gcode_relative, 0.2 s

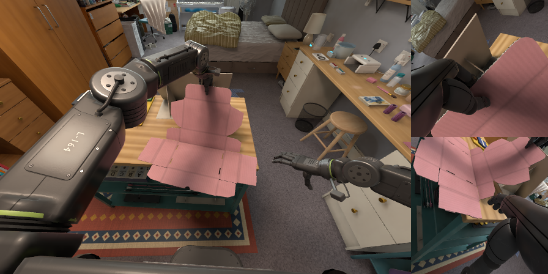R 399 -295 893, 7 8 -99, 67 74 11, 81, tips 13 -31 89, 18 110 90, 3 111 90, -10 111 88, -26 105 69. L 720 23 1026, -7 2 -100, -95 29 8, 0, tips 14 -34 105, 19 -45 106, 4 -44 105, -10 -43 102, -23 -46 91. Base. Camera 131 2 1400, 65 3 -76, 5 -100 0

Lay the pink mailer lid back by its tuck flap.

T2 G91 G1 X0.5 Y20.0 Z0.8 A0.2 B-0.2 C2.9 S0.0
